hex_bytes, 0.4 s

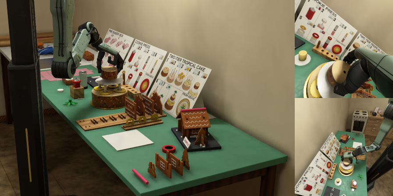R -207 659 2468, -1 100 -1, 94 1 33, 84, tips 20 4 149, 31 106 150, 8 106 150, -14 51 68. Base. Camera 855, 0 32 95, 100 0 0

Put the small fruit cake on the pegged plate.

7F97FA813800800800686800800800800800800800800800800800800800800800
